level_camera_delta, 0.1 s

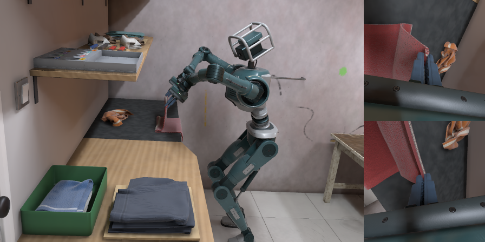R -59 545 2212, -62 78 -3, -78 -62 -3, 3. L -51 550 1978, -62 78 -2, -78 -62 -3, 5. Base. Camera 1516, 2 31 95, 100 -6 0

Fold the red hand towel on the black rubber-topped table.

R459486495500500496497 L466486494500500496502 B500500500
